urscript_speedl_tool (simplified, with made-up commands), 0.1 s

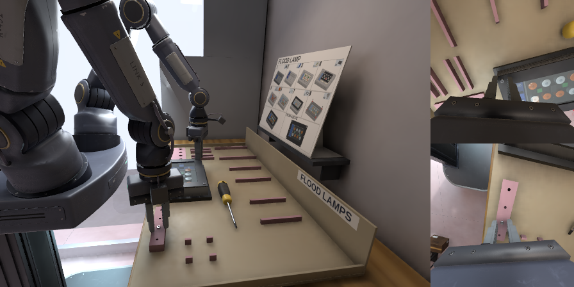R -123 324 417, 0 100 0, 91 0 42, 20. L -57 298 787, 0 100 0, -20 0 -98, 20. Base. Camera 365, 1 30 95, 100 -2 0

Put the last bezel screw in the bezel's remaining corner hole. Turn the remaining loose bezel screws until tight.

right: speedl(in_tool([0.000, 0.000, 0.000, 0.00, 0.00, 0.00]), a=5)
right: rq_move(208)
left: speedl(in_tool([0.004, 0.000, 0.008, 0.00, 0.00, 0.00]), a=5)
left: rq_move(208)
set_base([0.000, 0.000, 0.00])
